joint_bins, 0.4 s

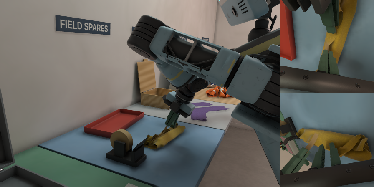R joints 118 52 -108 119 -77 37 -124, 431 -94 850, 0 66 -75, 0 -75 -66, 14. L joints 139 5 -114 119 72 -69 25, 420 -24 878, 43 -4 -90, -90 7 -43, 1. Torso joints 377. Base. Camera 77 844 1199, 48 -85 -21, -87 -49 4

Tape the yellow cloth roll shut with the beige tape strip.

128 128 128 128 128 128 128 32 115 134 135 110 170 134 90 0 128 128 128 128
